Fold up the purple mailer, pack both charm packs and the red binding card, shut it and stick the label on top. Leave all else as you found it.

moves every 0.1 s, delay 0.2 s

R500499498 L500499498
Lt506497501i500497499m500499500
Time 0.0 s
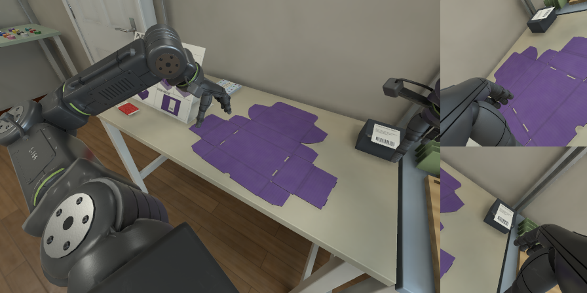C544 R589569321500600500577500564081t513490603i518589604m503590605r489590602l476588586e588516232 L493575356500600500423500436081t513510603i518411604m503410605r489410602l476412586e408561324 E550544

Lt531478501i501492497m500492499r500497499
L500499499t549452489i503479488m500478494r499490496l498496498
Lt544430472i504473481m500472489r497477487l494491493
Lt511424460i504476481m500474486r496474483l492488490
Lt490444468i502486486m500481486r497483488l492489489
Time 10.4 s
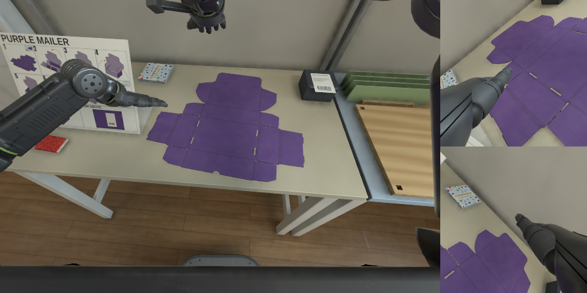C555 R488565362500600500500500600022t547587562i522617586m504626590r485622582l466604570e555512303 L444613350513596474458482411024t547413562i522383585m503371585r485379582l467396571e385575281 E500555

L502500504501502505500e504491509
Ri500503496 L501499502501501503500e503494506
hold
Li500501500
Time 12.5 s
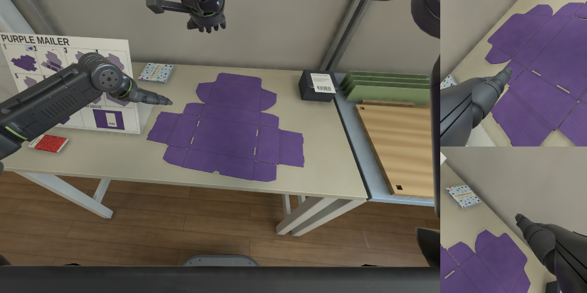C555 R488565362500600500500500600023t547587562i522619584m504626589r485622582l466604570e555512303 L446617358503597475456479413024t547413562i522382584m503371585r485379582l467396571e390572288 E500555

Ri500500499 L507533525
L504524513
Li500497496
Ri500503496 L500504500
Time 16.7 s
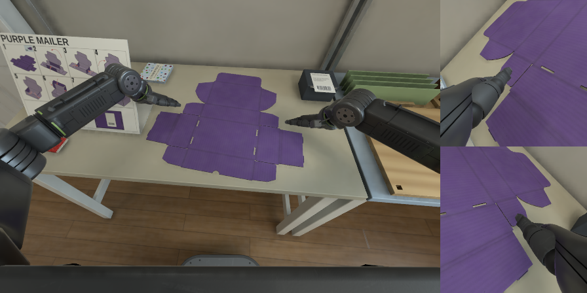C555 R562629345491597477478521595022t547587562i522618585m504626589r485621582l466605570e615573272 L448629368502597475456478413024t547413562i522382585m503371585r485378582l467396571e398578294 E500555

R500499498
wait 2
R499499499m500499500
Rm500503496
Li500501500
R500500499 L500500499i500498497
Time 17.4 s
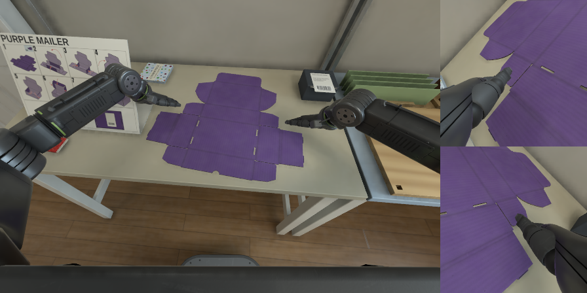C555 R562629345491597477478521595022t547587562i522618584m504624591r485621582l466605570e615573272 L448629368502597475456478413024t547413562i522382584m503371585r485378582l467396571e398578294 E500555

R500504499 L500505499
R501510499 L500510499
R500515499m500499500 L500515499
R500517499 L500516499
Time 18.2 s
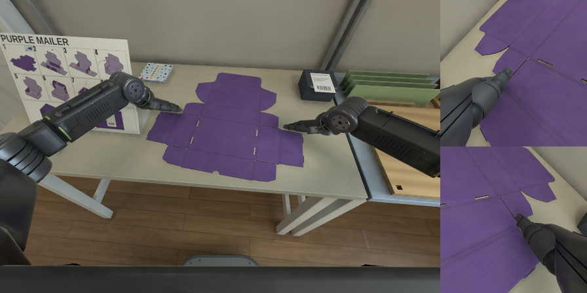C555 R562636345491597476478521595022t547587562i522619584m504625590r485621582l466605570e614575272 L448636368502597475456478413024t547413562i522382585m503371585r485378582l467396571e399581294 E500555

R500507499 L500507499
Rm499502497
Ri500500499
Rm499501498 Li500501500m501502502
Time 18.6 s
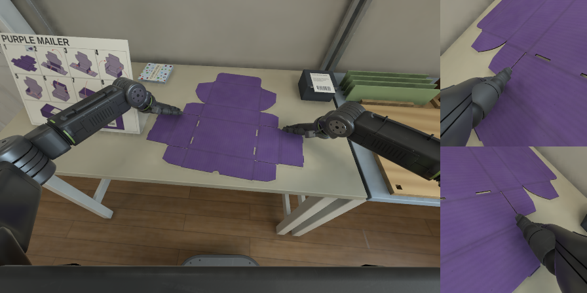C555 R562639346491597478478520595024t547587562i522619584m505628587r485621582l466605570e614577273 L448639368502597476456479413025t547413562i522382584m503370584r485378582l467396571e400582294 E500555

Li501498497
R500502499i500503496m498501498 L500501499i501497496m501503503
R499501496m498501498 L499501496i501496495
R499501492m498500497 L498500491499500500500i500496495
R499500485498497500500 L497500483i500500499e488497492
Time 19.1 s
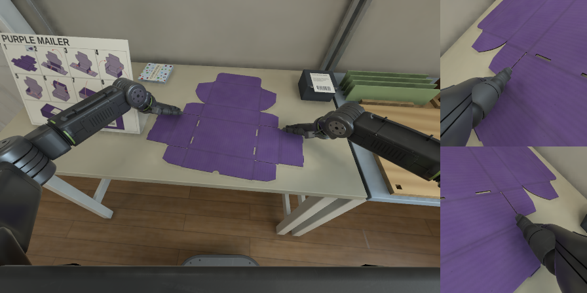C555 R562639346491597479477519596023t547587562i522617585m504629586r485621582l466605570e614577272 L448639368503597476456480413024t547413562i522382585m504370584r485378582l467396571e400582294 E500555

R500500477498494500500m499498500 L495500474499501500500
R502499468499490500500i501502497m500500498 L492500463499502500500
R503500461499487500500i501502496m500499500 L490500455499503500500i500497496m499503504
R504500457499485500500 L489500449498504500500i500496495m499503504
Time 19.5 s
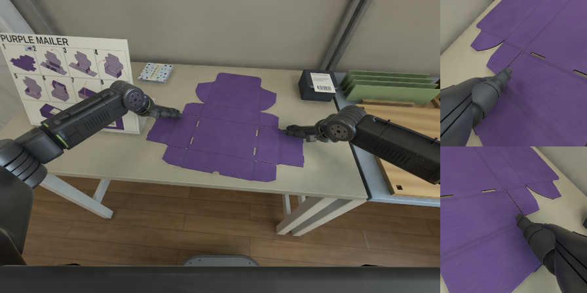C555 R562639340492597477474520594024t547587562i522618584m502630582r485622581l466605570e616575267 L447639362503597476455480413024t547413562i522382585m504370584r485378581l467396571e394581288 E500555

R504500455499485500500m501498502 L489500448498504500500
R504500455499485500500i500502497m501498503 L489500447498504500500m500504505
R503500456499485500500i500500499m501498504 L489501447498504500500i500501500
R503500462499487500500m501498504 L489500447498504500500
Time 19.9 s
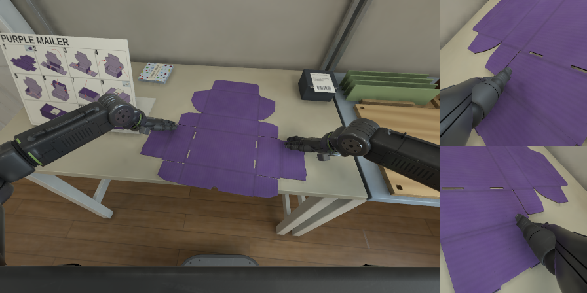C555 R564639326496597477458520589025t547587562i523619584m503630581r485622581l466605570e621570259 L443639346502597476452480415025t547413562i522381584m503370584r485378582l467396571e383579277 E500555

R502500470499490500500i500501498m501498504 L489500448498504501500m500503504
R501500482499494500500m501498504 L491500455i501496495
Ri500503496m501497504 L493501464498503500500
R500500497m501497504 L496501478m500504504
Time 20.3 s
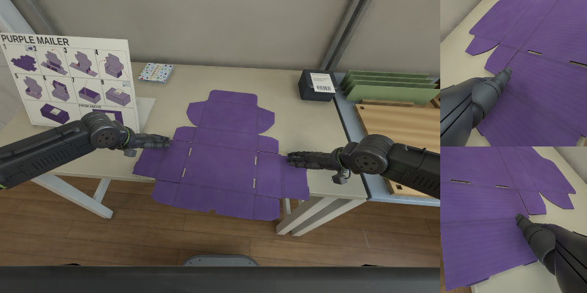C555 R565639314500597476445520581024t547587562i523617585m503630583r485622582l466605570e624565253 L440639329500597476448480417023t547413562i522384587m503370585r485378582l467396571e376575266 E500555

R501500500499498499500i500504495 L497500489i500497496
R507496506498489499500m501497504 L498492499499505500500i500501500m501504504
R514492514498478498500i500503497m501497505 L499483504500510500500i500498497
R520491525499466499500i500503497m501496505 L516485496507515499500i500501500m501504503
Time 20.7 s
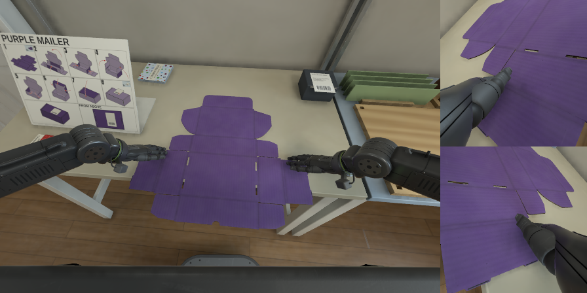C555 R565639313501597476443520580025t547587562i522619584m503630584r485622582l466605570e624565253 L438639322500597476446480418024t547413562i522382584m503371585r485378582l467396571e374572263 E500555

R522492535501460501500 L538494482514517496500i500496495m500499499e501502500
R519498541505459507500i500502498m500500499 L564505464521517493500m500497497
R514506544509462514500m499502497 L581510454523516491500
R508519546514468523500m499503497 L586510449519515491500
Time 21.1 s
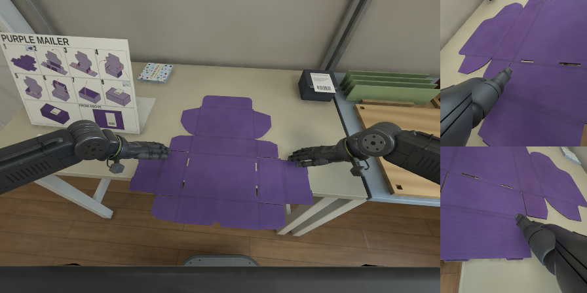C555 R572636322510597477417521552024t547587562i522621581m505626589r485622582l466605570e621569260 L445635320499599486433488427022t547413562i522383586m504374588r485378582l467396571e374573263 E500555

R503529548518474531500i500499500 L582509450513514492500
R499533544518482532500i500499501 L575509450507513494500i500501500
R496532535516489529500i500499501 L568509450504512496500i501498497
R495522521511495519500e470525525 L557507455501510497500i500501500
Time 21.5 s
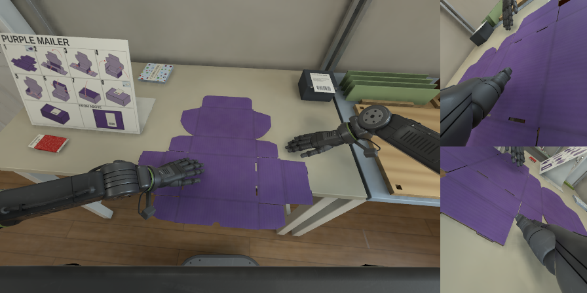C555 R574644341482598495403483515025t547587562i522621580m504629586r485622582l466605570e611582273 L477640302508599507419510442024t547413562i522382585m504372586r485378582l467396571e382590265 E500555

Rm500500499 L543505463500508498500i501496495
L526503477
R499500499m500500499
hold
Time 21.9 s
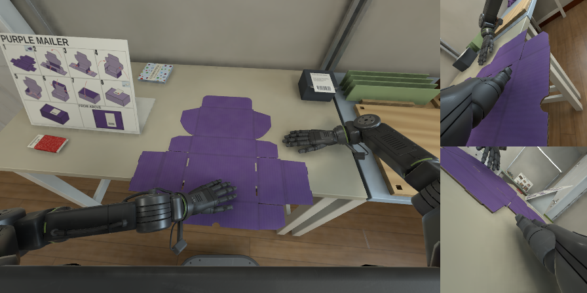C555 R572650346465594503407465509025t547587562i522621581m504629586r485622582l466605570e603588278 L494642289511599507414513450023t547413562i522382585m504371586r485378582l467396571e394604266 E500555

Li500501500
hold
Rm500500501 Li500498497
hold
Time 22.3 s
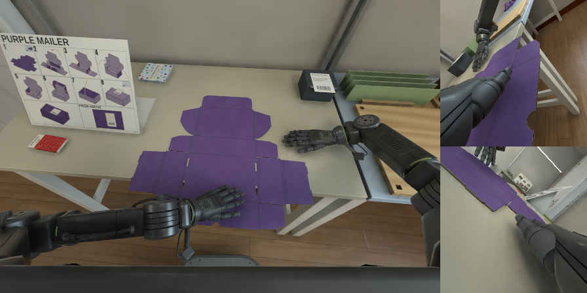C555 R572650346466594503407466509025t547587562i522621581m504629585r485622582l466605570e604588278 L495642288511599507414513450023t547413562i522383585m504371586r485378582l467396571e395604266 E500555

L499500499
L498500499
hold
hold
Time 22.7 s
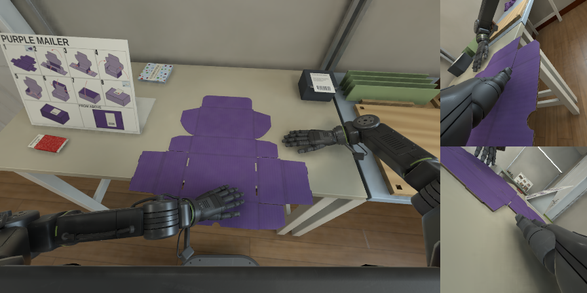C555 R572650346466594503406466509025t547587562i522621581m504629586r485622582l466605570e604588278 L494642288511599507414513450023t547413562i522382585m504371586r485378582l467396571e394604266 E500555

hold
R500499499 L499506499
L499511499
L499514499
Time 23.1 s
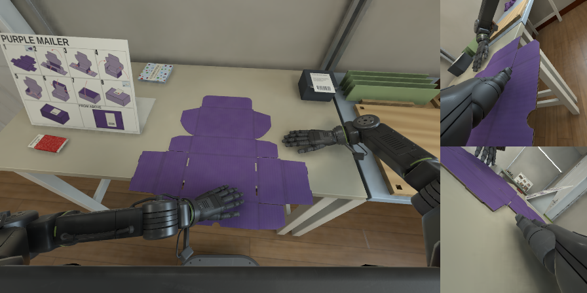C555 R572650346466594503406466509025t547587562i522621581m504629586r485622582l466605570e604588278 L494642288511599507414513450024t547413562i522382585m504371586r485378582l467396571e394604266 E500555

L500511500
L500508499i500501500
L500507499i500498498
L499507498e500500501
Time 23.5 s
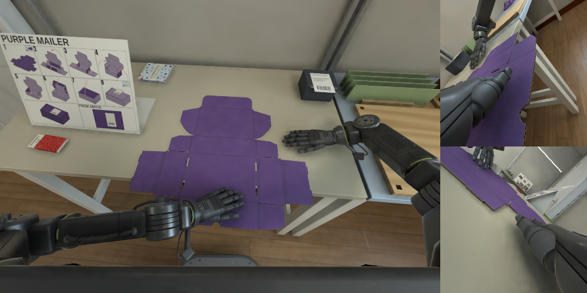C555 R572650346466594503406466509025t547587562i522621581m504629586r485622582l466605570e604588279 L494646288512599507414514451024t547413562i522382584m504371585r485378582l467396571e394605265 E500555

R497500500 L499506499i500497497m500501501e500499501
R485500502 L499504499i500497496e500499502
R469501504500499500500 Lm500502503
R450502507 Lm500503503
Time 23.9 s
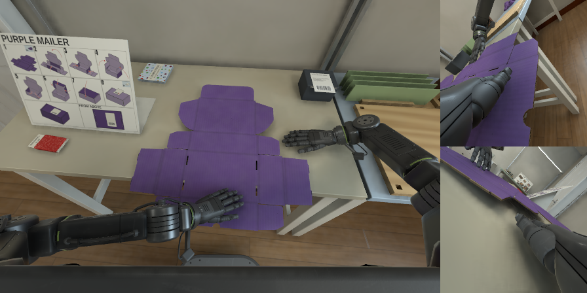C555 R571650347466594503406466509025t547587562i522621581m504629586r485622582l466605570e603589279 L494648288512599507414514451026t547413562i522380582m504370584r485377580l467396571e394605264 E500555

R437501509 Lr501502502
R430499509 Lm500502502r501502503
R431496507e483506514 Lm500503504
R451496504m500499500 L500498499m500503504
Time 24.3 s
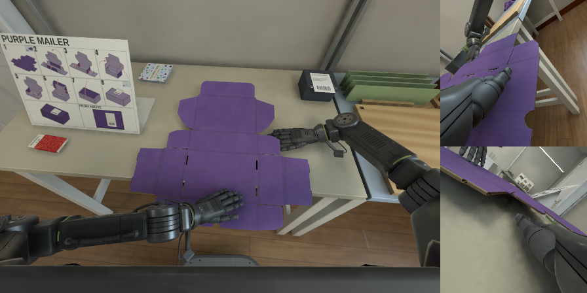C555 R552651350466594502406466508026t547587562i522621581m504630585r485622582l466605570e599592282 L494648288512599507414514451026t547413562i522380582m504370584r485377580l467396571e394605264 E500555

R475497502 L500494500m500504505
L500488503r500501501
L501484508501498499500r500502502
R500499499 L504485521505489493500m500500499r499500500
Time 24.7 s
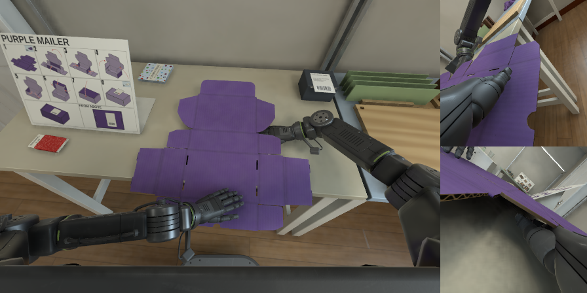C555 R539650351466594502406466508025t547587562i522621581m504628585r485622582l466605570e596592284 L494647288512599507414514450024t547413562i522380582m504373587r486379583l467396571e394605265 E500555

L508491534510480486500m500498498r500499499
L509500542510480486500
L507509542508486491500
Rm500501500 L504515530504493496500
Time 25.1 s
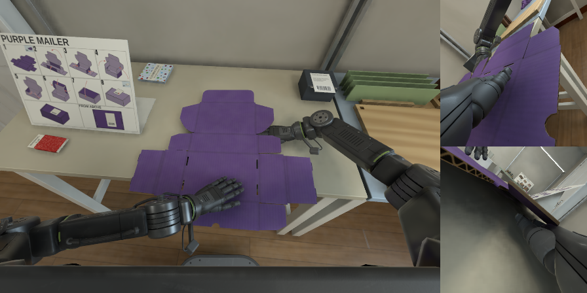C555 R539650351466594503406466508025t547587562i522621581m504629585r485622582l466605570e596592284 L497643298521596517426527438025t547413562i522379582m504371586r485378582l467396571e396608262 E500555

Rm500500501 L502520515m500502502
Rm500500501 L500522503e504504497
R498497500 L499521499m499502501r499499499
R489491510500500498500 L499516499m499502502r499500500
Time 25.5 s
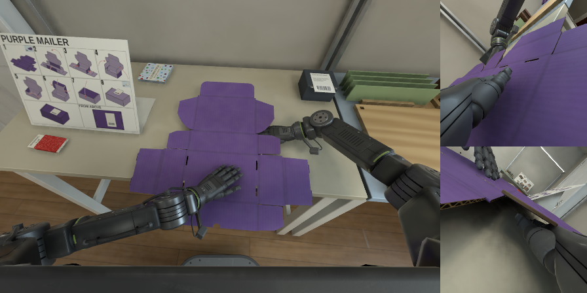C555 R539650351466594503406466508025t547587562i522621581m504629586r485622582l466605570e596592284 L498649306524595522431532435026t547413562i522379581m504369584r486377580l467396571e399611261 E500555

R480485520500500496500 Li501500500
R480486519 Lm500505507r500503504l500501501
R487490512m500498502 Lm501507508r501504505
Rm500500499 Lr501505506
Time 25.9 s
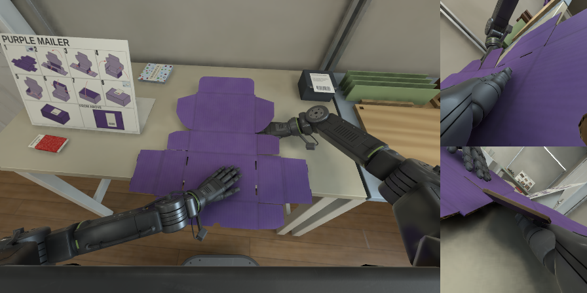C555 R535648356469595502405468508025t547587562i522620582m504629586r485622582l466605570e592591289 L498651307525594524432535436029t547413562i521376577m502366579r484374576l466395569e399611260 E500555

R498497500m500500499 Lm502506507r502505506l500502502
Li502503502m503506508r502505506l500502502
R497496499500499500500i501501499 Li502503503m503507508r502506506l500502502
R490490499500496500500 L500509498i502503503m503507509r502506506l500502501
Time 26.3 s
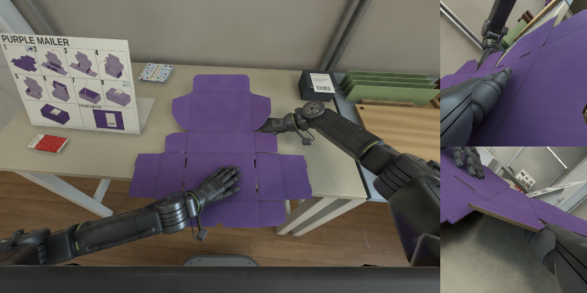C555 R534647357469595503405469508025t547587563i522620582m504628586r485622582l466605570e591591290 L498651307525593525432536436028t547413562i522377579m502367580r484375578l466396570e399611259 E500555

R482484497500493500500i501501499 L500511498i502503503m503508509r503507507l500502501
R479481490500493499500t500501499i501501498 L500512497i502504503r503507507
R482481483i500500499 Li502503502m503509510r503507506l500501500
R489484477t500502498i500499500 Lm503508510r502506505l500501499
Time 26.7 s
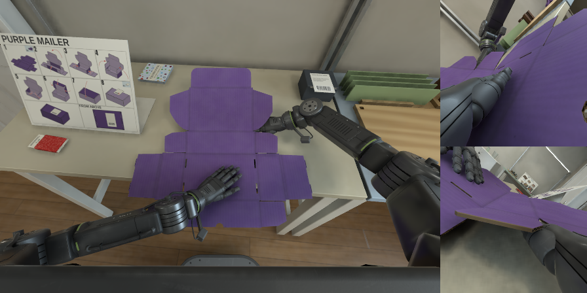C555 R529643355469595501405469502026t545587564i523621580m504629585r485622582l466605570e590590291 L498651307526593526432537436027t547413562i523378580m503369582r485377580l467397572e399612258 E500555

R495488473t504500497i499499501 Li501502501m502509510r502505503l499500498
R498493472499500501500t503501497 Li500503501m502510511r501504503l499499497
R498497472t508499497e518497485 Lt501500500m502511512r502507506l499499497
R498502473500499502500t509498497e515499485 L499507499i500503503m502512512r501505506l499498496
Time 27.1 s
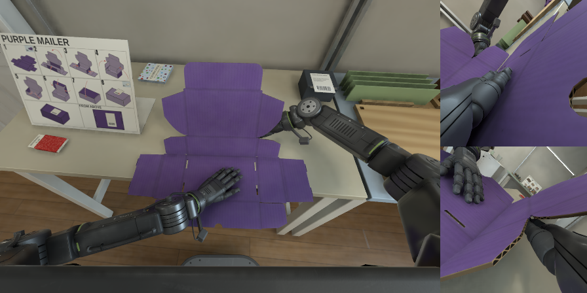C555 R527639348470595501405470502023t542589563i523620581m504629585r485622582l466605570e596589287 L498652307526593525432536436027t547413562i524378578m504369583r486377579l467397572e400612259 E500555

R498506474500499502500 Lt499500500i500504504l499498495
R499509477500499503500t507499498 Lt499500500m502513513l499498495
R499510480t508498499 Li499504505r501506507l499497495
R500510484 Lm501514514l500499498
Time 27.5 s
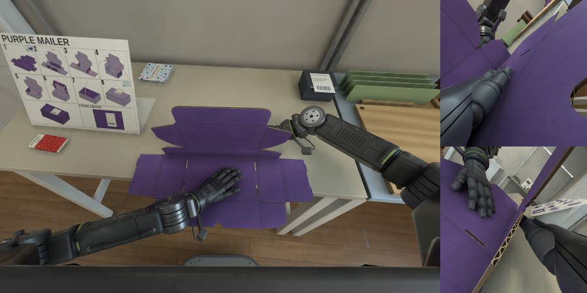C555 R527641340467595500405467502022t542590561i522620581m504629585r485622582l466605570e601589282 L498652307526593525432536436026t546413562i524379578m504369583r486377579l466395570e400612259 E500555

R500509488 Li499504506r500506507l500500499
R500506492t509496500 Lm501515514r500506507
R500503496t510495501 Li499504506m501515515r500506508l500500499
Rt510495502 Li498504506m501516515r500507508
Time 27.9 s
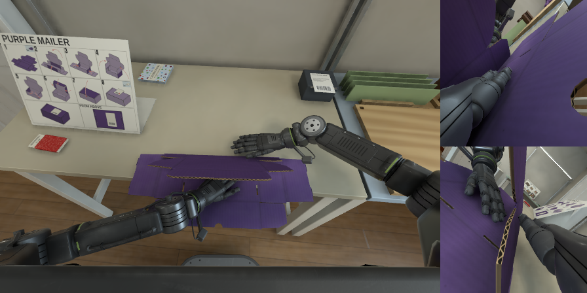C555 R527643336466594500406466502022t544590560i522620581m504629585r485622582l466605570e603590279 L498652307526593525432536436026t546413562i523378579m504369583r486377580l466396571e400612259 E500555

Rt510495502 Ll500499499
R501498503t509495502 Li498505506
R501495507t509495503 Lm501516515r500507507
R501491514501499499500
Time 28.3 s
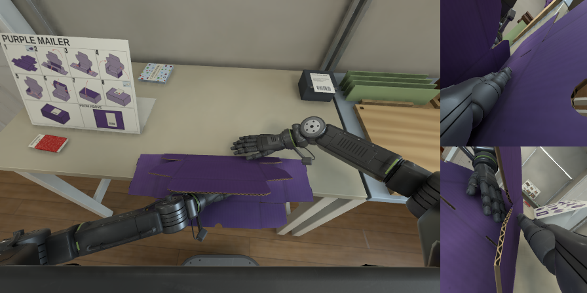C555 R527643336466594500406466502024t546588561i522620581m504629585r485622582l466605570e602590279 L498652307526593525432537436026t546413562i523378580m504370584r485378581l467396571e400612259 E500555

R501489520501499498500 Li499505506m501516515r500507507l500499499
R501490525 Li499506506m501517515
R501493527501500498500 Li499505506
R501497525t501499500 Li499506506r501507507
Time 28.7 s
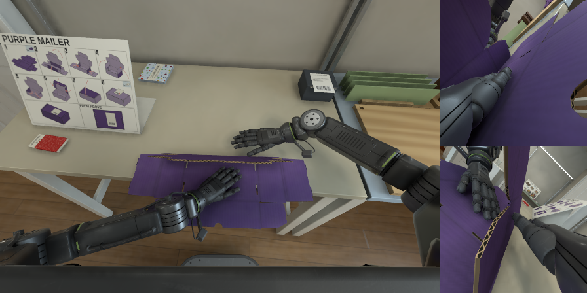C555 R527640342468595500405468501027t552585563i522620581m504629585r485622582l466605570e600589284 L498652307526593525432537437026t546413562i522379581m503370585r485378581l466395570e399612259 E500555

R501500522t499500500 Lr501507507
R501502519 Lm501517515
R501504515t497502499 L499508499496499504500r501507508
R501504511500500499500t496502499 L500498499496496504500
